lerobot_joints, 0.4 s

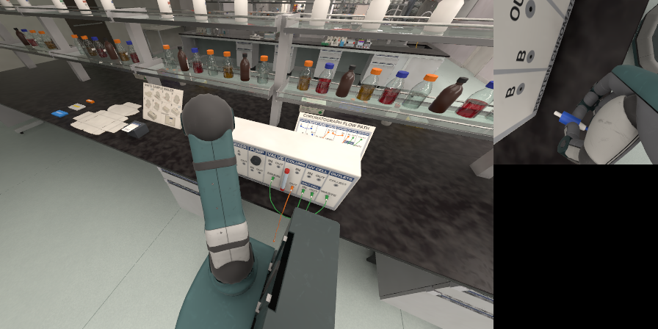R joints 53 22 133 -5 148, 358 -392 931, 76 -49 -43, -51 -2 -86, 0, tips 19 36 106, 18 57 108, 7 46 63. Torso joints 636. Base. Head -66 46. Camera -27 99 1590, 29 -64 -72, -91 -41 0
{"j1.pos": 53.3, "j2.pos": 21.5, "j3.pos": 133.5, "j4.pos": -5.2, "j5.pos": 148.2, "grip.pos": 0, "thumb_x.pos": 18.9, "thumb_y.pos": 35.9, "thumb_z.pos": 105.8, "index_x.pos": 18.4, "index_y.pos": 56.9, "index_z.pos": 107.9, "middle_x.pos": 6.7, "middle_y.pos": 45.5, "middle_z.pos": 62.6, "t1.pos": 636.2, "forward.pos": 0.0, "left.pos": 0.0, "turn_left.pos": 0.0, "pan.pos": -65.8, "tilt.pos": 45.7}

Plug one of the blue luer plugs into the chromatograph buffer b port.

{"j1.pos": 55.4, "j2.pos": 27.3, "j3.pos": 126.6, "j4.pos": 0.6, "j5.pos": 147.9, "grip.pos": 0, "thumb_x.pos": 20.4, "thumb_y.pos": 48.8, "thumb_z.pos": 98.8, "index_x.pos": 21.9, "index_y.pos": 42.9, "index_z.pos": 98.8, "middle_x.pos": 6.7, "middle_y.pos": 45.5, "middle_z.pos": 62.7, "t1.pos": 636.2, "forward.pos": -0.1, "left.pos": 0.0, "turn_left.pos": 0.0, "pan.pos": -65.7, "tilt.pos": 45.7}
